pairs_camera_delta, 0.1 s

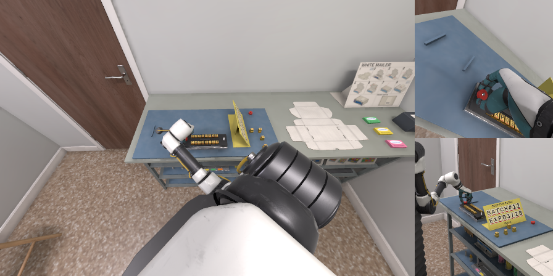R -129 3 786, -2 62 79, -4 -79 61, 21, tips 16 30 124, 24 65 125, 6 66 125, -10 41 56, -22 41 51. Base. Head -46 53. Camera 1548, 0 -60 -80

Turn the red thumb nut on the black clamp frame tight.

position x=+2 y=-1 z=+2 rotation rx=+0.0 ry=+19.1 rz=+23.4 grip=-15 thumb thumb_x=+0 thumb_y=+9 thumb_z=-3 index index_x=-1 index_y=-4 index_z=-1 middle middle_x=+0 middle_y=-5 middle_z=-2 ring ring_x=+0 ring_y=+1 ring_z=+0 little little_x=+0 little_y=+0 little_z=+0 | base forward=+0 left=+0 turn_left=+0.0
